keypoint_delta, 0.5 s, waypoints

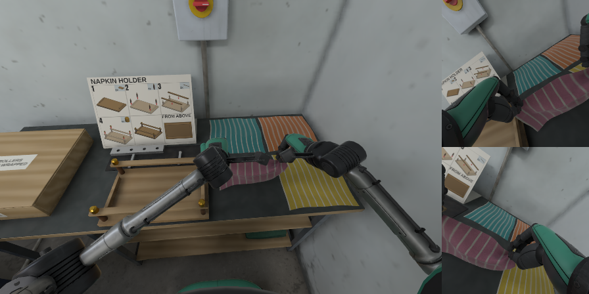R 198 438 369, -14 97 21, -4 -22 98, 0, tips 18 40 123, 25 50 126, 5 47 124, -10 43 56, -22 42 51. L 9 437 352, 9 97 23, 9 22 -97, 0, tips 15 -40 123, 24 -46 124, 6 -51 125, -10 -43 56, -22 -42 50. Base. Head -4 44. Camera 593, 0 73 69, 100 0 0

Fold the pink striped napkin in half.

R500487497500501503499497511t500526488i495486494m500489494r500500500l500500500 L500486497500499507500498507t502491497i498505498m500505498r500500500l500500500 B500500500
